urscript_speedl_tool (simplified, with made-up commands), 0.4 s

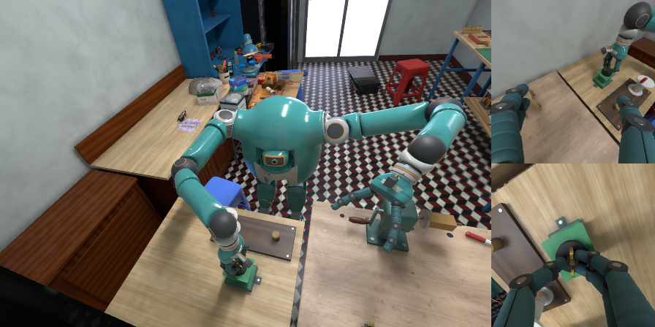R -120 733 305, 1 100 -1, -67 0 -74, 11, tips 0 -19 146, 12 11 147, -12 9 147. L 227 529 302, -68 58 -45, -55 1 83, 126, tips 0 75 146, 12 -74 147, -12 -74 147. Base. Camera 830, -8 68 73, 99 12 0

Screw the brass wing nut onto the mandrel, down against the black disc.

right: speedl(in_tool([0.000, 0.000, 0.000, 0.00, 0.00, 0.16]), a=5)
right: rq_move(255)
right: set_thumb([0.000, 0.049, -0.023])
right: set_index([0.000, -0.039, -0.017])
right: set_middle([0.000, -0.032, -0.018])
left: speedl(in_tool([0.000, 0.000, 0.000, 0.00, 0.00, 0.00]), a=5)
left: rq_move(0)
left: set_thumb([0.000, 0.000, 0.000])
left: set_index([0.000, 0.000, 0.000])
left: set_middle([0.000, 0.000, 0.000])
set_base([0.000, 0.000, 0.000])
